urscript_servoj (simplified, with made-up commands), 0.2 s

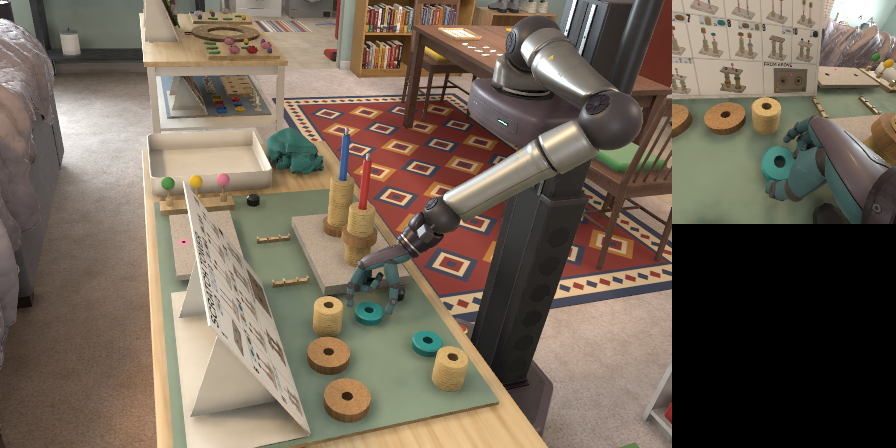R joints -78 98 -41 101 10 -27 117, 482 233 41, 23 40 -89, 86 -50 0, 43, tips 15 7 124, 15 87 126, 6 43 74, -10 40 66, -21 39 60. Torso joints 859. Base. Camera 881 1063 773, -30 -81 -51, -95 31 8
servoj([-1.3676, 1.7035, -0.7090, 1.7702, 0.1783, -0.4642, 2.0404])
rq_move(140)
set_thumb([0.015, 0.007, 0.124])
set_index([0.015, 0.087, 0.126])
set_middle([0.006, 0.043, 0.074])
set_ring([-0.010, 0.040, 0.066])
set_little([-0.021, 0.039, 0.060])
set_torso([0.859])
set_base([0.000, 0.000, 0.0000])

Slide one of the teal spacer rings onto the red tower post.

servoj([-1.3680, 1.7469, -0.7026, 1.7309, 0.2117, -0.4583, 2.0350])
rq_move(151)
set_thumb([0.015, 0.011, 0.124])
set_index([0.015, 0.084, 0.126])
